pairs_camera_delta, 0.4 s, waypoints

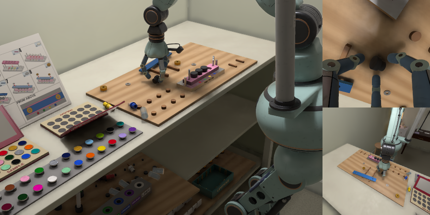R -16 -126 1702, 1 87 50, -63 39 -67, 50, tips 0 -33 147, 28 16 147, -29 17 147. Base. Camera 779, -1 -87 -50

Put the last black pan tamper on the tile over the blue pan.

position x=+0 y=+8 z=+5 rotation rx=+0.3 ry=+0.3 rz=+0.3 grip=+1 thumb thumb_x=+0 thumb_y=+0 thumb_z=+0 index index_x=+0 index_y=+1 index_z=+0 middle middle_x=+0 middle_y=+0 middle_z=+0
